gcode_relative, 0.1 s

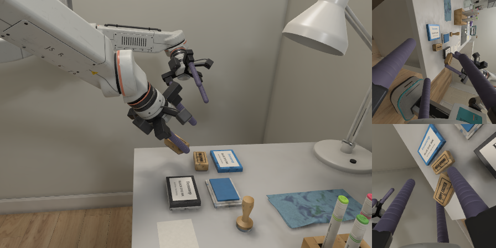R 753 98 89, 58 33 -74, 10 -94 -34, 74. L 818 300 124, 18 -84 -51, 11 -50 86, 95. Camera 653 -540 421, 15 89 -42, 99 -15 4

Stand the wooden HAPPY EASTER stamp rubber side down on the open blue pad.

T1 G91 G1 X14.4 Y-18.3 Z1.4 A0.0 B-0.1 C-3.5 S64.7
T2 G91 G1 X0.0 Y-0.1 Z0.0
